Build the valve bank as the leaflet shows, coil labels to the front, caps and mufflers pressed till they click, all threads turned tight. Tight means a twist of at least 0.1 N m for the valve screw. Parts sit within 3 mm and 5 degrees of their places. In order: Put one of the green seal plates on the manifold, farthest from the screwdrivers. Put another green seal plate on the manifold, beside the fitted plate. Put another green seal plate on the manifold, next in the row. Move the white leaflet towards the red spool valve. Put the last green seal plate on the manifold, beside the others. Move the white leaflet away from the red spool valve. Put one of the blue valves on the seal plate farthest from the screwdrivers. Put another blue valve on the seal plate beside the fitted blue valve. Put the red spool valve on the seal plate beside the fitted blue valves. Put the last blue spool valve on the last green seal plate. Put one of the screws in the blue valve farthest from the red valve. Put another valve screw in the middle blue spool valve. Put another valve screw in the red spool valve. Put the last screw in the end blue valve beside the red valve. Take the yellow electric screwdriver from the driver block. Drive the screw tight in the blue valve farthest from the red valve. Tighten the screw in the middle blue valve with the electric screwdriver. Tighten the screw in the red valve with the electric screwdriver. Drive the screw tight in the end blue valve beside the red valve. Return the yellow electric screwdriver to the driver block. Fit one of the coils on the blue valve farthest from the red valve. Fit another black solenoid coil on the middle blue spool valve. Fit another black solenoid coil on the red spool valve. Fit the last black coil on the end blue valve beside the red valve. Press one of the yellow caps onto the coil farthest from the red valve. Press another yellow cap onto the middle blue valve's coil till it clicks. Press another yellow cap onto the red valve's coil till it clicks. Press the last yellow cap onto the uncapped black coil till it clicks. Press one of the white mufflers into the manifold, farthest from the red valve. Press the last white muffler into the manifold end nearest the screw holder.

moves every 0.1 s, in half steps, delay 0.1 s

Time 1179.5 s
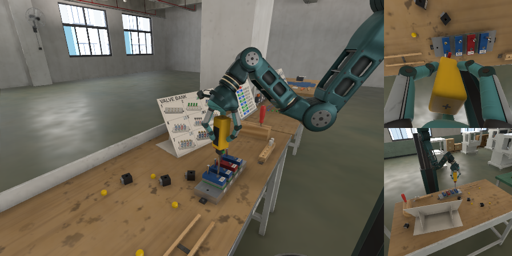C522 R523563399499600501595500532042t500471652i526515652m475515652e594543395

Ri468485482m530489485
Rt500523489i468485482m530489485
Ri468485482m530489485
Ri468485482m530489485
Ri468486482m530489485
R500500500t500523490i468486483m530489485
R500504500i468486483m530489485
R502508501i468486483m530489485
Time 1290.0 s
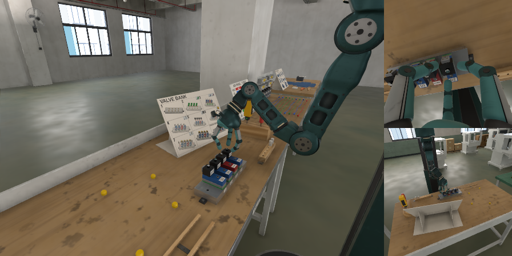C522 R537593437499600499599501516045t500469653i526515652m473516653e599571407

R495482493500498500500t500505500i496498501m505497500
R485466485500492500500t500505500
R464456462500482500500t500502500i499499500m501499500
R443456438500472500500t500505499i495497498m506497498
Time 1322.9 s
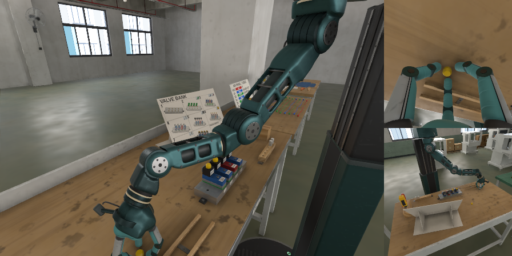C522 R466616338500600500566500575034t500475652i522513652m478513652e535548383

hold
Rt500505500i497498500m504498500
hold
Rt500505500i496498500
Rt500505500i496498500m504498500
Rt500505500m504498500
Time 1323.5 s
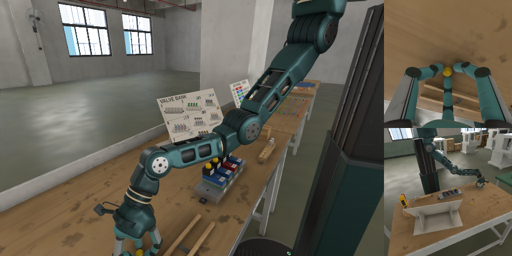C522 R466616338500600500566500575025t500480652i519511652m482511652e535548383

R501502502t500505500i496498500m504498500
Rt500505500i496498500m504498500
Rt500505500i496498500m504498500
Rt500502499i498499499m502499499
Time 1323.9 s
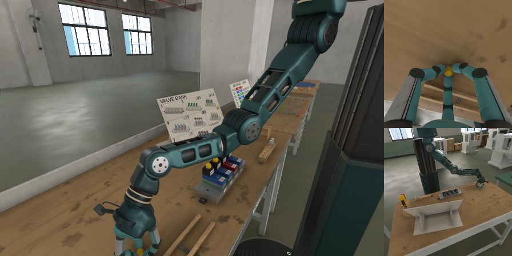C522 R466616338500600499566501575017t500485653i516509653m485509653e535548383

Rt500505497i494496496m507496496
Rt500508495i490494494m511494494
Ri490494494
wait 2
R502480503
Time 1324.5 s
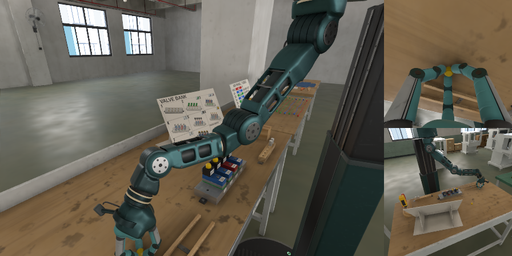C522 R466616338500600500566500575015t500486652i515508652m486508652e535548383

R506458511501502502500
R520442535501504502500
R537438565500508500500
R550450585499512498500
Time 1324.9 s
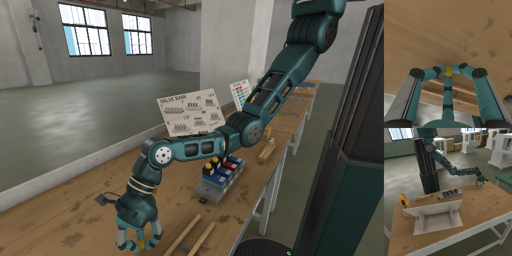C522 R468609341499600500567500574015t500486652i514508651m486508652e538553386

R555466594502512499500
R559480599502514499500
R559490599502516499500
R557502597500518497500
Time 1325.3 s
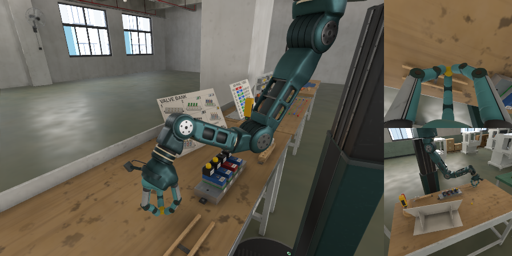C522 R479601361499600500574501568015t500486652i514508651m486508652e551563397

R555512594502518496500
R542522574503514498500
R527528548502510499500
R511522521
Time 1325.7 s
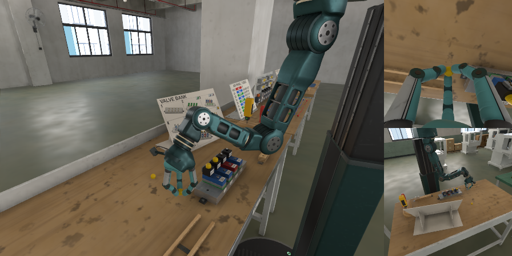C522 R491603380500600500581500558015t500486652i514508651m486508652e564569405

hold
hold
R500500500
B499500500
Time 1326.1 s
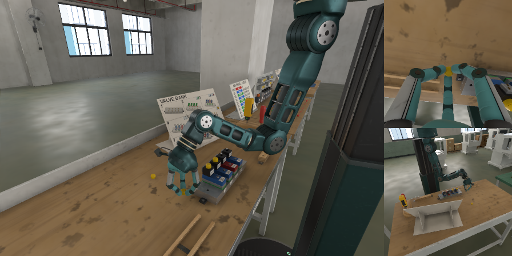C522 R492605383500600500583500556015t500486652i514508651m486508652e567570407

B490500500
B476500500
B465500500
B462500500
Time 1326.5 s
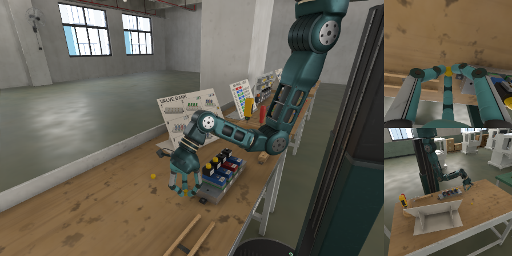C522 R495606382501600500583499556015t500486652i514508651m486508652e571570405

B470500499
B485500499
hold
hold
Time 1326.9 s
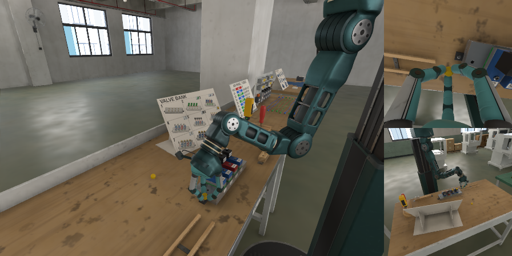C522 R510604376499600501583500556015t500486652i514508651m486508652e583570401

Ri491495496m511494494
hold
hold
hold
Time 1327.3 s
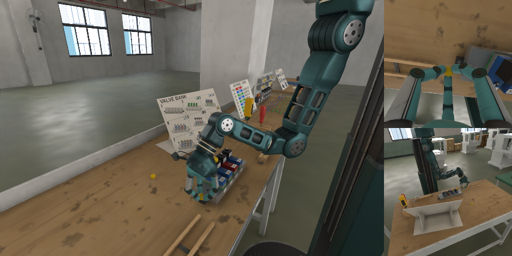C522 R507606377500600500583500556015t500486652i515508652m486508652e583570401

hold
hold
hold
R504476505
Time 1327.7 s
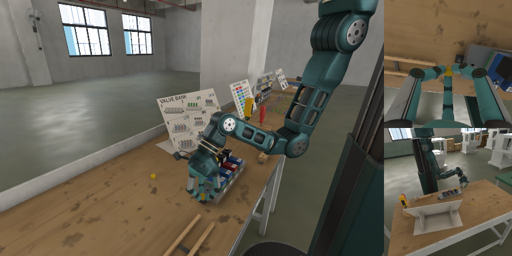C522 R507606377500600500583500556015t500486652i515509652m486508652e583570401

R509450511500502500500
R518430537500508500500
R527424565500512500500
R536432586502516499500
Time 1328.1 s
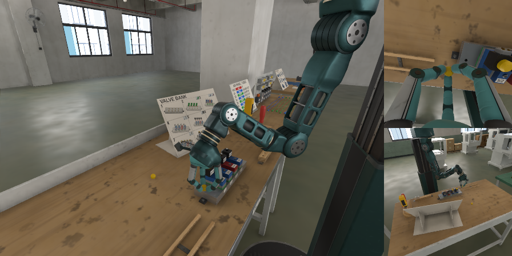C522 R509596381500600500584500554015t500486652i515509652m486508652e581570402

R544448600502520499500
R549464606502526499500
R552476609502528499500
R550490610503530498500
